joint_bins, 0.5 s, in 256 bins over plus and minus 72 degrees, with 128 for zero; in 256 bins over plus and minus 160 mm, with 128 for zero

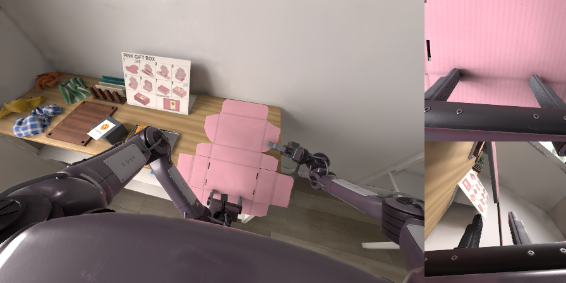R joints 49 38 -104 48 62 65 -26, 544 -150 994, 18 98 8, -59 4 81, 40. L joints 59 6 -143 102 33 -90 108, 329 -6 849, 76 -2 -65, -3 -100 0, 110. Torso joints 853. Base. Head 12 55. Camera 126 13 1553, 56 12 -82, 21 -98 0

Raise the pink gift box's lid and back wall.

131 124 125 127 126 128 127 93 128 127 127 127 128 127 129 255 128 128 128 128 128 128
